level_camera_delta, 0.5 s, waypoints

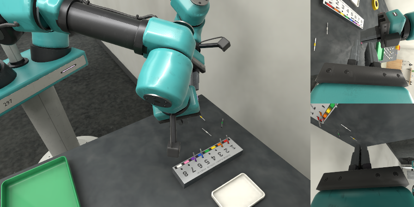R 44 369 389, 22 87 44, -97 24 1, 2. L 68 326 460, -6 50 -86, -63 -69 -35, 17. Camera 467, -4 64 77, 100 6 0

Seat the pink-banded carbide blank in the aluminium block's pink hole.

R497499495507520502498 L493507486501500499500
